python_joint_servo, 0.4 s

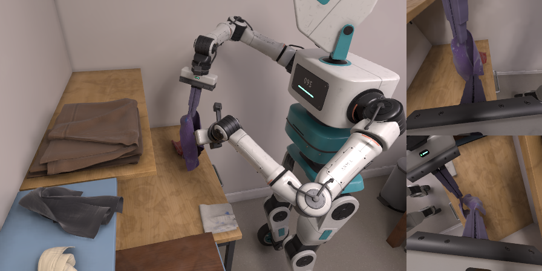R joints 115 30 -106 90 -76 82 -4, 529 -134 1083, 17 1 -98, 86 -48 15, 2. L joints 53 23 -52 97 -106 68 -25, 503 -62 991, 15 -72 -68, -98 -17 -4, 2. Torso joints 403. Base. Camera 677 756 1575, -18 -81 -55, -98 20 3
right.servo_j([2.015, 0.517, -1.845, 1.570, -1.330, 1.427, -0.067])
right.gripper.move(0.002)
left.servo_j([0.932, 0.398, -0.905, 1.689, -1.845, 1.187, -0.440])
left.gripper.move(0.002)
torso.move(0.403)
base.move(0.000, 0.000, 0.000)

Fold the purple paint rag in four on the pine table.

right.servo_j([2.023, 0.525, -1.860, 1.585, -1.326, 1.411, 0.239])
right.gripper.move(0.003)
left.servo_j([0.975, 0.414, -0.920, 1.702, -1.850, 1.249, -0.421])
left.gripper.move(0.000)
